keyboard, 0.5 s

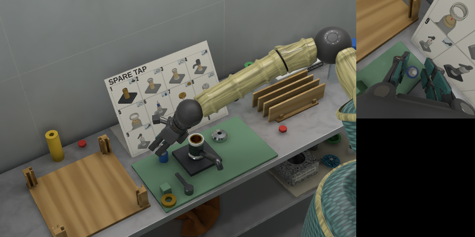R -133 1305 1295, -48 84 25, 46 0 89, 38. Camera 1390, -4 67 74, 100 5 0

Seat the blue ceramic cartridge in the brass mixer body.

> f6
